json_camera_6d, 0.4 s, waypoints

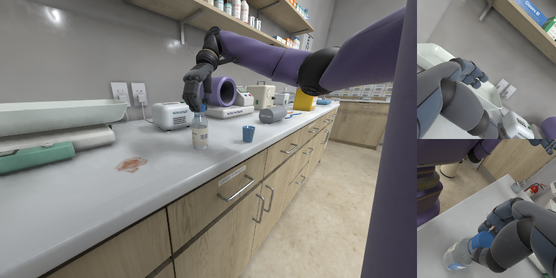R -23 -92 386, 0 95 32, -60 26 -75, 22, tips 18 21 105, 26 59 107, 7 59 107. L -229 -130 69, 34 -19 92, 93 20 -31, 83, tips 17 11 104, 26 -92 107, 7 -92 107. Camera 170, 0 -94 -34
{"right": {"position": [-0.023, -0.092, 0.386], "rotation": [0.797, 0.193, -0.572, -0.604, 0.260, -0.754], "gripper": 0.022, "thumb": [0.018, 0.021, 0.105], "index": [0.026, 0.059, 0.107], "middle": [0.007, 0.059, 0.107]}, "left": {"position": [-0.229, -0.130, 0.069], "rotation": [0.124, -0.962, -0.242, 0.931, 0.197, -0.307], "gripper": 0.083, "thumb": [0.017, 0.011, 0.104], "index": [0.026, -0.092, 0.107], "middle": [0.007, -0.092, 0.107]}}

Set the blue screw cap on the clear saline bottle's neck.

{"right": {"position": [-0.023, -0.082, 0.389], "rotation": [0.797, 0.194, -0.571, -0.604, 0.260, -0.754], "gripper": 0.007, "thumb": [0.018, 0.058, 0.088], "index": [0.026, 0.032, 0.093], "middle": [0.007, 0.044, 0.101]}, "left": {"position": [-0.229, -0.130, 0.069], "rotation": [0.124, -0.962, -0.243, 0.931, 0.197, -0.307], "gripper": 0.083, "thumb": [0.017, 0.011, 0.104], "index": [0.026, -0.092, 0.107], "middle": [0.007, -0.092, 0.107]}}
